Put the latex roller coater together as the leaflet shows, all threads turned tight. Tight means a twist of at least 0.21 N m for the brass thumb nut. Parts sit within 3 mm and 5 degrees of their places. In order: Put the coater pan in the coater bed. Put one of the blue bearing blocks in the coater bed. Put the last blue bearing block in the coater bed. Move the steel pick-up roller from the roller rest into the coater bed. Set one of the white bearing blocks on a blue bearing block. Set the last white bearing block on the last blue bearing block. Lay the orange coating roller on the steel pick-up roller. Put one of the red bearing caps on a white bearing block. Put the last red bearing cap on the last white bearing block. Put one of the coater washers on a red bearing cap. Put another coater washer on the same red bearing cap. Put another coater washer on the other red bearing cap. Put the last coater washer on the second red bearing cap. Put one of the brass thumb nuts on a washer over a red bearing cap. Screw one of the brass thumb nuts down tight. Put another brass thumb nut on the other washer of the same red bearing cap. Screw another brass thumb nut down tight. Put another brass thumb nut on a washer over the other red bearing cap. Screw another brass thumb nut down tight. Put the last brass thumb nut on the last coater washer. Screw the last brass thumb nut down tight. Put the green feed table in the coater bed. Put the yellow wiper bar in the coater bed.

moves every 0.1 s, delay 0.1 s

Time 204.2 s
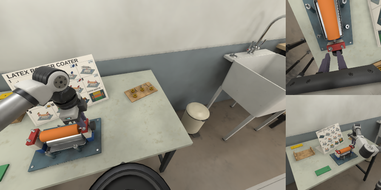C545 R440603319501600499479501598022e409553235 E485545

R528510547500520500500
R529512547500519500500
R529513546500517500500
R529512546501517500500
R529513547501516500500
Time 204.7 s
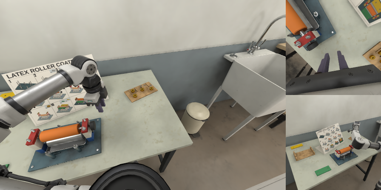C546 R453609340501600498508502600026e409555259 E485545

R529513546501516500500
R528513546501516501500
R528512546501517501500
R528512546501517500500
R528513546501517500500
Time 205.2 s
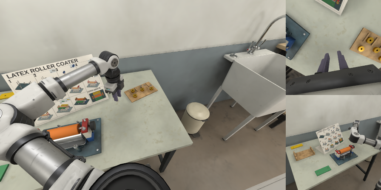C546 R469615366500600499540501592026e419559292 E485545

R528513546501517500500
R528513546501517500500
R528512547501516500500
R528512546501516500500
R528512546501516500500
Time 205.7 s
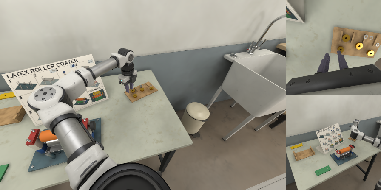C546 R484622389501600499564500576026e435564314 E485545

R527513546501517501500
R527513545501516501500
R525512541501515500500
R519509533501512500500
R513506523501508500500
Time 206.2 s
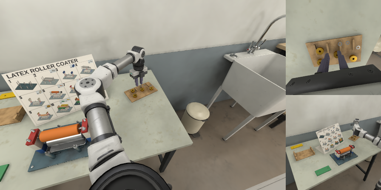C546 R497628410500600499582500557026e458569330 E485545

R506503512501504500500
R502501505
hold
R500500500500500500500
hold
R499505501
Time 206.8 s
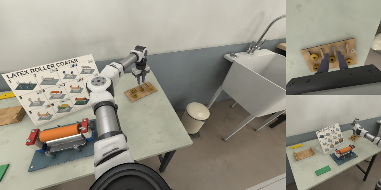C546 R498629414500600500584500554026e462569331 E485545

R499514504
R499521505
R499521504
R499514501
R500506500
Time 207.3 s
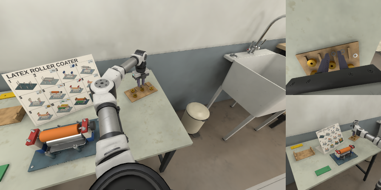C546 R498637415500600500584500554026e464574332 E485545

R500501500
hold
R500500500500500500483
hold
hold
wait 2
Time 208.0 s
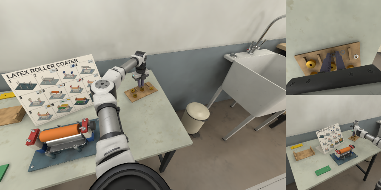C546 R498637415500600500584500554015e463574332 E485545

hold
R500500500500500500494
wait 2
R493490491
R486481481
R477477468
R472481460
